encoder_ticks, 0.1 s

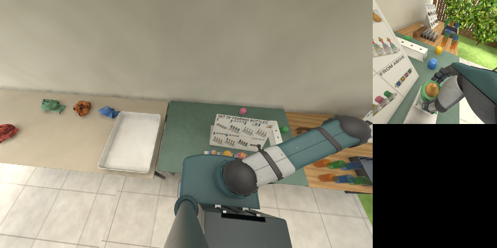R joints 63 67 131 -52 42, 255 -316 134, 39 12 -91, -10 -98 -17, 56, tips 14 12 125, 24 82 126, 7 83 126. Torso joints 924. Base. Camera 4 178 1037, 46 4 -88, 9 -100 0
2770,2809,3540,1459,2521,56,14,12,125,24,82,126,7,83,126,924,0,0,2048

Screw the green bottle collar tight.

2750,2760,3514,1594,2239,59,14,10,125,24,84,125,7,84,126,924,0,0,2048
